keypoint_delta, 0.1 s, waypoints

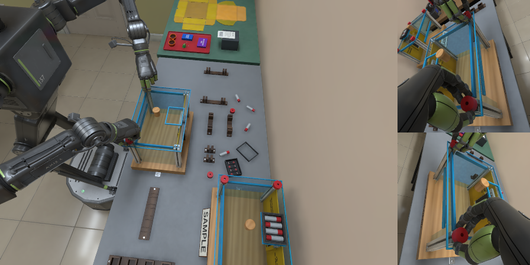R -241 679 411, -1 100 0, 53 1 85, 19, tips 14 29 124, 24 64 125, 6 63 125, -10 40 59, -21 40 54. L -213 679 688, 1 100 1, -28 -1 96, 18, tips 15 -27 124, 24 -62 126, 5 -58 125, -10 -40 61, -21 -40 55. Base. Camera 892, 2 83 55, 100 -3 0

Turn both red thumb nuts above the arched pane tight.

R499499500504501517497500486t502519493i498489497m500492496r500500499l500501499 L499500501509499487491499512t502481494i497514495m500508496r500500499l500500499 B501500500
